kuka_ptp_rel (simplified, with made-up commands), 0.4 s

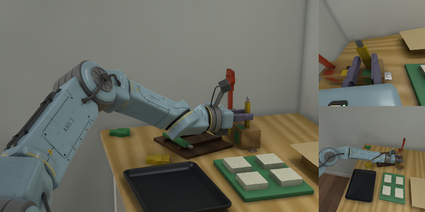R joints -15 72 -38 61 -102 40 -48, 859 -155 85, 68 -73 -7, -74 -68 0, 27. Torso joints 454. Camera -421 -431 528, 88 36 -31, 37 -93 -1

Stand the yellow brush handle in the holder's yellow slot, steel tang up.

PTP_REL {A1 -0.88, A2 -1.53, A3 -3.97, A4 7.07, A5 -26.43, A6 -6.57, A7 29.70}
